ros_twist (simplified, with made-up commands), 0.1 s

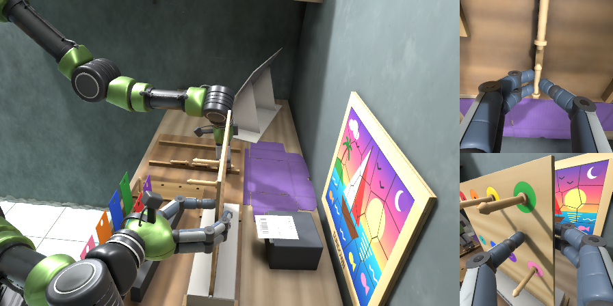R 636 -394 228, 91 41 0, 41 -91 0, 31, tips 0 -25 145, 12 24 147, -12 23 146. L 722 44 49, 13 -3 -99, 22 98 0, 4, tips 0 11 144, 12 -10 146, -12 -10 146. Base. Camera 565 -845 614, 16 85 -50, 99 -13 9

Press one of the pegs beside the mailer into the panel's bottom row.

right_twist: {linear: {x: 0.000, y: 0.000, z: 0.000}, angular: {x: 0.00, y: 0.00, z: 0.00}}
right_gripper: {position: 0.030}
right_thumb: {thumb_x: 0.000, thumb_y: 0.000, thumb_z: 0.000}
right_index: {index_x: 0.000, index_y: 0.000, index_z: 0.000}
right_middle: {middle_x: 0.000, middle_y: 0.000, middle_z: 0.000}
left_twist: {linear: {x: -0.072, y: -0.155, z: 0.080}, angular: {x: -0.60, y: 0.16, z: 0.00}}
left_gripper: {position: 0.000}
left_thumb: {thumb_x: 0.000, thumb_y: 0.000, thumb_z: 0.000}
left_index: {index_x: 0.000, index_y: 0.000, index_z: 0.000}
left_middle: {middle_x: 0.000, middle_y: 0.000, middle_z: 0.000}
cmd_vel: {linear: {x: 0.000, y: 0.000}, angular: {z: 0.00}}
